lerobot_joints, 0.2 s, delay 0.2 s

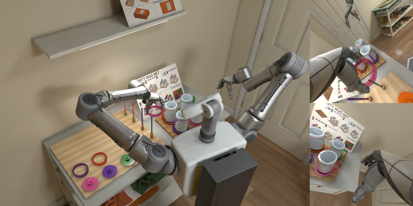R joints -3 145 -31 131 44 -2 90, 489 -465 269, 0 0 -100, 100 0 0, 104, tips 9 -10 133, 25 112 135, 7 113 135, -11 113 131. L joints 102 58 -91 121 110 -38 -8, 541 23 246, -1 0 -100, -9 100 0, 84, tips 11 -2 134, 26 -103 135, 7 -103 135, -11 -46 60. Torso joints 694. Base. Camera -547 536 1320, 69 -33 -64, -42 -91 1
{"right_j1.pos": -3.3, "right_j2.pos": 145.5, "right_j3.pos": -31.4, "right_j4.pos": 131.1, "right_j5.pos": 43.7, "right_j6.pos": -2.2, "right_j7.pos": 90.3, "right_grip.pos": 100, "right_thumb_x.pos": 8.8, "right_thumb_y.pos": -9.9, "right_thumb_z.pos": 133.1, "right_index_x.pos": 24.9, "right_index_y.pos": 112.2, "right_index_z.pos": 134.9, "right_middle_x.pos": 6.5, "right_middle_y.pos": 112.7, "right_middle_z.pos": 135.3, "right_ring_x.pos": -11.4, "right_ring_y.pos": 113.1, "right_ring_z.pos": 131.3, "left_j1.pos": 102.3, "left_j2.pos": 58.3, "left_j3.pos": -90.8, "left_j4.pos": 121.0, "left_j5.pos": 110.4, "left_j6.pos": -37.7, "left_j7.pos": -8.3, "left_grip.pos": 81, "left_thumb_x.pos": 10.7, "left_thumb_y.pos": -2.3, "left_thumb_z.pos": 134.1, "left_index_x.pos": 26.1, "left_index_y.pos": -103.0, "left_index_z.pos": 135.4, "left_middle_x.pos": 6.7, "left_middle_y.pos": -102.8, "left_middle_z.pos": 135.3, "left_ring_x.pos": -10.8, "left_ring_y.pos": -46.3, "left_ring_z.pos": 60.0, "t1.pos": 694.5, "forward.pos": 0.0, "left.pos": 0.0, "turn_left.pos": 0.0}

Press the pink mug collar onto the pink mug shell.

{"right_j1.pos": -3.2, "right_j2.pos": 145.4, "right_j3.pos": -31.5, "right_j4.pos": 131.1, "right_j5.pos": 43.7, "right_j6.pos": -2.2, "right_j7.pos": 90.3, "right_grip.pos": 100, "right_thumb_x.pos": 8.8, "right_thumb_y.pos": -9.9, "right_thumb_z.pos": 133.1, "right_index_x.pos": 24.9, "right_index_y.pos": 112.2, "right_index_z.pos": 134.9, "right_middle_x.pos": 6.5, "right_middle_y.pos": 112.7, "right_middle_z.pos": 135.4, "right_ring_x.pos": -11.4, "right_ring_y.pos": 113.0, "right_ring_z.pos": 131.4, "left_j1.pos": 105.6, "left_j2.pos": 44.1, "left_j3.pos": -93.0, "left_j4.pos": 114.9, "left_j5.pos": 102.6, "left_j6.pos": -33.2, "left_j7.pos": 4.2, "left_grip.pos": 67, "left_thumb_x.pos": 12.4, "left_thumb_y.pos": -37.7, "left_thumb_z.pos": 131.0, "left_index_x.pos": 24.1, "left_index_y.pos": -82.9, "left_index_z.pos": 136.2, "left_middle_x.pos": 6.6, "left_middle_y.pos": -85.9, "left_middle_z.pos": 134.3, "left_ring_x.pos": -10.8, "left_ring_y.pos": -46.2, "left_ring_z.pos": 60.3, "t1.pos": 694.8, "forward.pos": 0.0, "left.pos": 0.0, "turn_left.pos": 0.0}
